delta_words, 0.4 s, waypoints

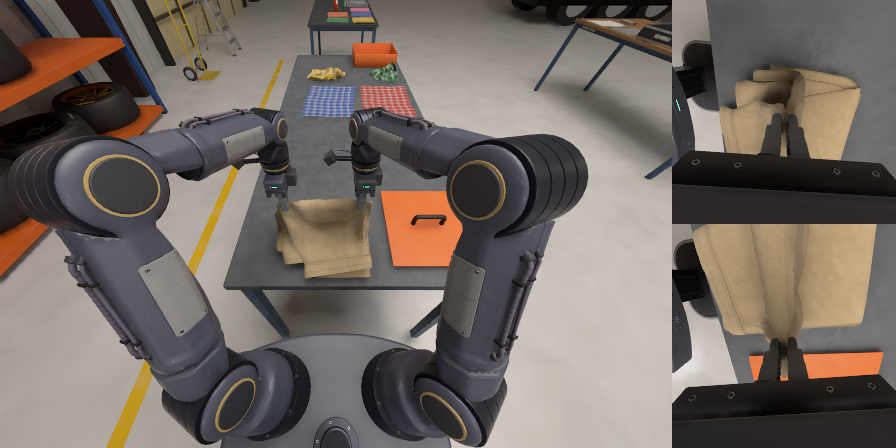R 71 471 437, 0 100 -8, 0 8 100, 8. L -146 472 436, 0 100 -8, 0 8 100, 6. Base. Head 0 52. Camera 1459, 0 79 61, 100 0 0

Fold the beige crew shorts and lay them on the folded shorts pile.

R down 28 away 30 tipnear 2 close 3 L left 1 down 28 away 30 tipnear 2 close 2 B500500500
